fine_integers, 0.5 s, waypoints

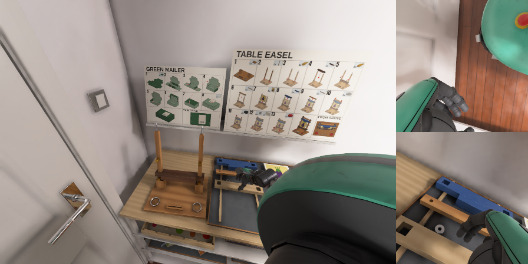R 316 -505 844, 17 18 -97, 70 -72 0, 48, tips 15 16 125, 24 78 125, 6 78 125, -10 40 66, -21 39 59. L 4 360 482, -68 16 -72, -73 -9 67, 25, tips 15 -27 124, 21 -67 126, 4 -66 125, -12 -68 122, -27 -70 109. Base. Head -36 31. Camera 83 -53 1450, 68 -50 -53, -59 -81 1
31609,-50475,84363,-28013,-11372,-3487,4780,1485,1554,12452,2382,7821,12538,590,7847,12543,-961,4010,6561,-2093,3932,5943,399,36003,48208,18651,-18131,-9086,2498,1525,-2665,12426,2091,-6679,12568,416,-6648,12486,-1238,-6758,12165,-2737,-6962,10904,0,0,0,-6268,5417

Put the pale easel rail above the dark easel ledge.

31533,-50570,81618,-28018,-11377,-3475,4784,1493,1532,12452,2380,7826,12536,587,7852,12539,-963,4008,6504,-2070,3933,5947,396,36008,48220,18651,-18130,-9088,2518,1535,-2644,12429,2090,-6667,12488,415,-6578,12491,-1240,-6753,12168,-2733,-7020,10923,-3,3,0,-6254,5422
